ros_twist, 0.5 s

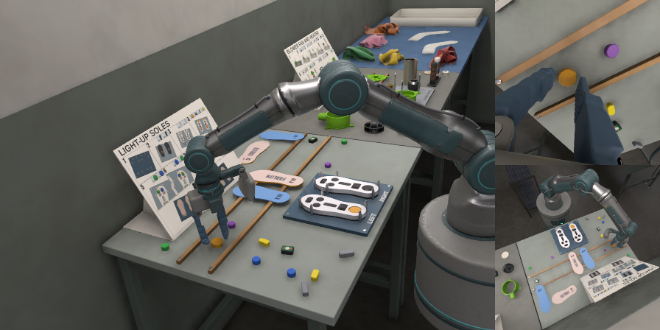R 550 427 834, -5 -8 -100, -51 -86 10, 39. Base. Camera -283 1122 1594, 63 -62 -46, -73 -67 -10

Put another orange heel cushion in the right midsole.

twist: {linear: {x: 0.003, y: 0.000, z: -0.033}, angular: {x: 0.00, y: 0.00, z: 0.00}}
gripper: {position: 0.039}
cmd_vel: {linear: {x: 0.000, y: 0.000}, angular: {z: 0.000}}
